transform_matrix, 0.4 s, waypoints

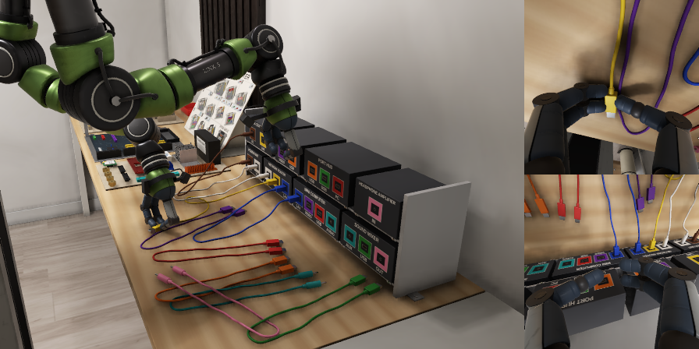R 512 -119 971, 21 24 -95, -5 97 23, 19, tips 0 -18 129, 12 18 131, -12 18 131. L 261 16 781, -5 -1 -100, 29 -96 0, 8, tips 0 12 127, 12 -13 130, -12 -13 130. Base. Camera 55 -998 1305, 39 85 -36, 91 -42 0
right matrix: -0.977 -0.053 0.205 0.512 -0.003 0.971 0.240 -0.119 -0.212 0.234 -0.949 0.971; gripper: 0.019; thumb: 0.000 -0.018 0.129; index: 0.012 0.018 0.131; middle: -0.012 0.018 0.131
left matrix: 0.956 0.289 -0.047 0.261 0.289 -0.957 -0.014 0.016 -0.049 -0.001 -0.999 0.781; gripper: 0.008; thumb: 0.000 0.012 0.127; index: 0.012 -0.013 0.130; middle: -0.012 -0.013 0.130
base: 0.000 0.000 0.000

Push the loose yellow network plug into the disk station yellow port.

right thumb: 0.000 -0.019 0.129
left matrix: 0.956 0.289 -0.050 0.264 0.289 -0.957 -0.011 0.020 -0.051 -0.004 -0.999 0.798; gripper: 0.000; thumb: 0.000 0.002 0.121; index: 0.012 -0.004 0.125; middle: -0.012 -0.003 0.125
